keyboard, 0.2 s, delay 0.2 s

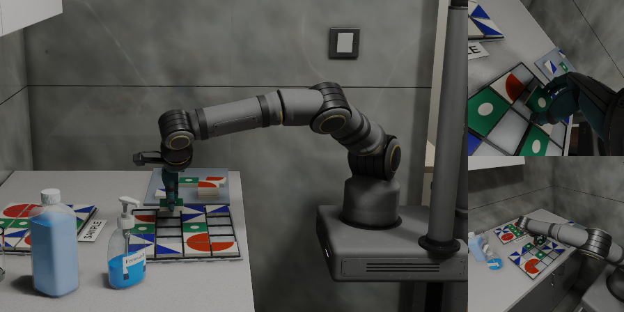R -132 521 1460, 0 100 1, -8 -1 100, 46, tips 13 9 105, 18 68 105, 3 69 105. Base. Camera 1490, 0 27 96, 100 -1 0

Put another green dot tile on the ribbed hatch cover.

> f2 s3 x15
